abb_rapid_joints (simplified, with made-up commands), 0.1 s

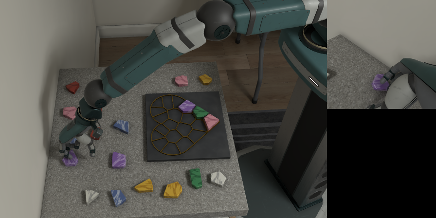R joints 7 79 46 27 19, 792 -66 35, -11 21 -97, 91 -37 -18, 35, tips 15 13 124, 15 82 125, 6 44 74. Torso joints 787. Base. Camera 830 651 1063, -25 -59 -77, -92 39 0
MoveAbsJ [7.0,79.2,46.2,27.1,18.6], v10, fine, tool0;
g_MoveTo 35.0;
Set_thumb [14.9,12.9,124.1];
Set_index [14.9,81.7,124.8];
Set_middle [6.4,44.0,74.4];
Set_torso [787.4];
Set_base [0.0,0.0,0.0];

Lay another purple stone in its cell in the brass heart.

MoveAbsJ [5.9,74.9,55.9,22.1,18.6], v400, fine, tool0;
g_MoveTo 34.1;
Set_thumb [15.0,12.8,124.1];
Set_index [14.5,80.5,125.3];
Set_middle [6.4,44.0,74.5];
Set_base [0.1,0.0,0.0];
